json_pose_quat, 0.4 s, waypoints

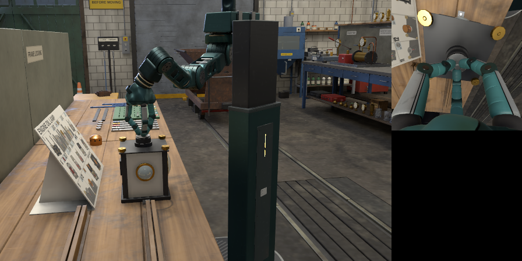R -83 582 216, 0 -1 -100, -83 -55 0, 8, tips 0 -11 151, 12 7 151, -11 6 152. Base. Camera -1084 1362 517, 68 -70 -23, -72 -69 -1
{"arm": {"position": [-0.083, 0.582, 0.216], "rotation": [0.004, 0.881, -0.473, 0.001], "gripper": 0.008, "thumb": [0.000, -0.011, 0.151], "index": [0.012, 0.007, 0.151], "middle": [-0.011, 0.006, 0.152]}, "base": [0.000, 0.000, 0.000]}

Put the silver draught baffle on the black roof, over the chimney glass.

{"arm": {"position": [-0.083, 0.581, 0.212], "rotation": [0.004, 0.881, -0.473, 0.002], "gripper": 0.000, "thumb": [0.000, -0.006, 0.149], "index": [0.004, 0.003, 0.147], "middle": [-0.003, 0.002, 0.148]}}
